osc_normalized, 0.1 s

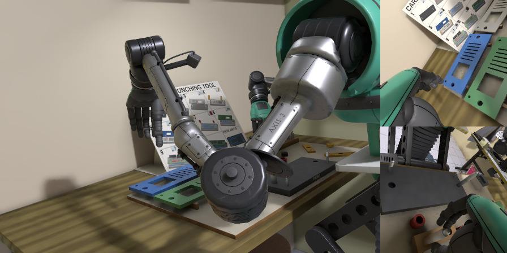R 419 -139 887, -3 2 -100, -71 70 3, 28, tips 15 25 124, 24 68 125, 7 68 126, -10 40 66, -21 40 59. L 407 332 1006, 0 1 -100, -87 50 1, 96, tips 15 12 123, 21 -106 124, 4 -106 125, -13 -107 122, -28 -104 102. Base. Camera -255 831 1178, 72 -67 -18, -69 -72 -9

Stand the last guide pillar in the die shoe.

[0.002, 0.003, -0.005, 0.000, 0.000, 0.000, 0.43, 0.000, 0.000, 0.000, 0.000, 0.000, 0.000, 0.000, 0.000, 0.000, 0.000, 0.000, 0.000, 0.000, 0.000, 0.000, 0.000, 0.000, 0.000, 0.000, 0.000, 0.000, -1.00, 0.000, 0.000, 0.000, 0.000, 0.000, 0.000, 0.000, 0.000, 0.000, 0.000, 0.000, 0.000, 0.000, 0.000, 0.000, 0.000, 0.000, 0.000]
